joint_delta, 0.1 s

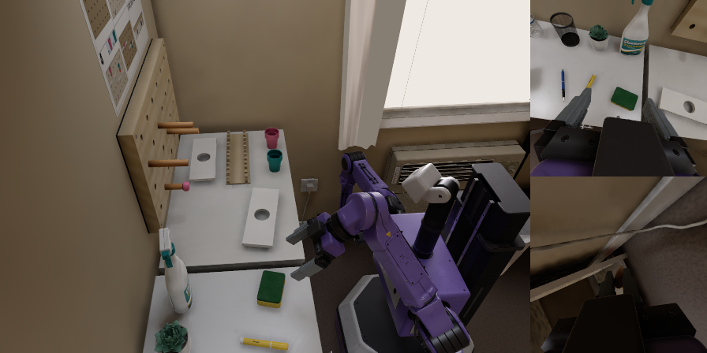R joints 124 74 -29 108 -57 67 57, 296 -580 164, 68 -40 -61, -56 26 -79, 18. L joints 159 27 76 63 -29 -119 75, 491 185 953, 71 0 -71, 0 -100 0, 94. Torso joints 196. Base. Camera 586 750 1723, -4 -74 -67, -100 6 -2

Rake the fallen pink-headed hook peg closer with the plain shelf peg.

R484572597461620444425482 L500500500501500500500500 B500500500
